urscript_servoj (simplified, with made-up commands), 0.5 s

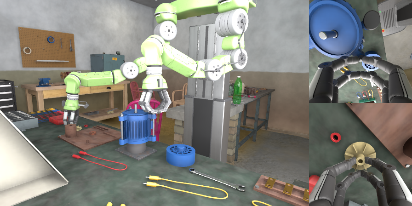R joints 29 24 29 34 149 94 78, 564 -482 25, 10 -10 -99, 72 70 0, 13, tips 18 -15 145, 18 15 145, -18 5 145, -18 -4 145. L joints -18 -11 71 52 54 -147 56, 497 83 172, 3 8 -100, -94 34 0, 6, tips 19 11 131, 18 -11 131, -18 -6 129, -18 6 129. Torso joints 810. Base. Camera 1076 573 356, -75 -64 -18, -65 76 1
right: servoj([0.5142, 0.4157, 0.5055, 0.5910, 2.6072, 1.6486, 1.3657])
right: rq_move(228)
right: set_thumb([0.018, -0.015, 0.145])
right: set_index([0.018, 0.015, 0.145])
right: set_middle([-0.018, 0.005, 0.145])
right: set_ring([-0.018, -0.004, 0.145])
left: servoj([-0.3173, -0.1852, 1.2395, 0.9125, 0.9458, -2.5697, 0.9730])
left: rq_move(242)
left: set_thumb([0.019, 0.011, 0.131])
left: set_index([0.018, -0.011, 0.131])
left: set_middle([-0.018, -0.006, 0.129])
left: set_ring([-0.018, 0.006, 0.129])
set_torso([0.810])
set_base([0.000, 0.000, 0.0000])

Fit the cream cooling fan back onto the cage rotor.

right: servoj([0.5133, 0.4025, 0.5773, 0.5137, 2.6165, 1.6245, 1.3769])
right: rq_move(255)
right: set_thumb([0.018, 0.020, 0.122])
right: set_index([0.019, -0.034, 0.106])
right: set_middle([-0.018, -0.040, 0.103])
right: set_ring([-0.018, 0.041, 0.103])
left: servoj([-0.3123, -0.0915, 1.0079, 1.1390, 1.0290, -2.6048, -0.1364])
left: rq_move(255)
left: set_thumb([0.019, -0.001, 0.123])
left: set_index([0.018, 0.006, 0.120])
left: set_middle([-0.018, 0.008, 0.120])
left: set_ring([-0.018, -0.008, 0.120])
set_torso([0.808])
set_base([0.000, 0.000, 0.0001])
